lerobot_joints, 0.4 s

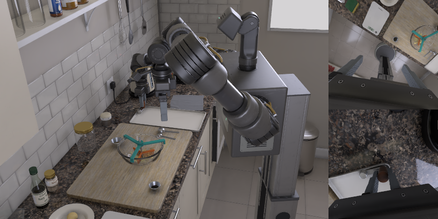R joints 81 55 -124 33 -60 30 100, 476 -717 39, 1 -1 -100, -37 -93 1, 26. L joints 142 24 -94 121 -77 49 -168, 360 141 464, 0 0 -100, 0 -100 0, 110. Torso joints 875. Base. Camera 367 1242 1063, -1 -88 -48, -100 3 -5
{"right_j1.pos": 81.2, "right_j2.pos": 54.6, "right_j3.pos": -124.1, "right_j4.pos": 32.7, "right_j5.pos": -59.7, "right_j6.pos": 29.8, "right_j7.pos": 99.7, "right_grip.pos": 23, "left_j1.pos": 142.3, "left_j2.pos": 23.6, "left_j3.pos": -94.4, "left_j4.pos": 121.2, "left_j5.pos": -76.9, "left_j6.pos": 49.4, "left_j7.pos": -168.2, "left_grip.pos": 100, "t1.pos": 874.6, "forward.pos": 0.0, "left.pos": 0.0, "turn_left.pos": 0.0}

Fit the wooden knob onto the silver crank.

{"right_j1.pos": 82.1, "right_j2.pos": 55.2, "right_j3.pos": -123.6, "right_j4.pos": 33.9, "right_j5.pos": -60.6, "right_j6.pos": 29.2, "right_j7.pos": 99.5, "right_grip.pos": 42, "left_j1.pos": 142.4, "left_j2.pos": 23.7, "left_j3.pos": -94.5, "left_j4.pos": 121.2, "left_j5.pos": -77.0, "left_j6.pos": 49.5, "left_j7.pos": -168.4, "left_grip.pos": 100, "t1.pos": 874.3, "forward.pos": 0.0, "left.pos": 0.0, "turn_left.pos": 0.0}
